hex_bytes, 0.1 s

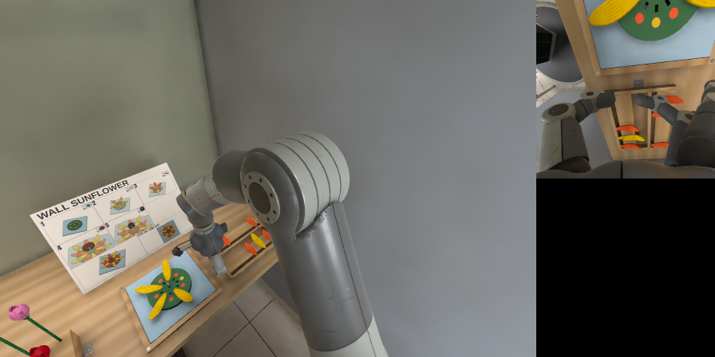R -181 678 435, 2 100 -1, -56 2 83, 30, tips 0 -28 158, 30 124 157, 0 26 161, -30 122 159. Base. Camera 751, 0 60 80, 100 0 0

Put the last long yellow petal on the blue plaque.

7187FB8007FE8095F5CC2800800800800800800800800800800800800800800800
